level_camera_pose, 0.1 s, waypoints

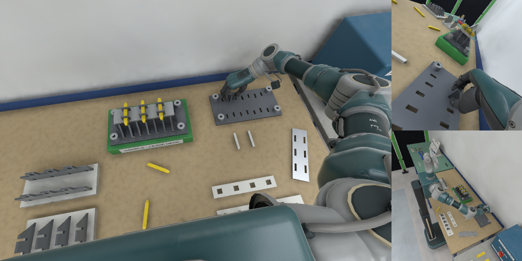R 148 641 470, -14 99 -3, -98 -14 -17, 16, tips 15 31 124, 24 62 125, 7 62 125, -10 41 59, -22 41 54. Base. Head -10 64. Camera 676, 0 90 44, 100 0 0
R537660368486599497402486483016t500500500i500500500m500500500r500500500l500500500 B500500500 E500500

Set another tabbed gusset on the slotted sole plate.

R537660367486599497402486483017t500499500r500499502l501498504 B499500500 E500499
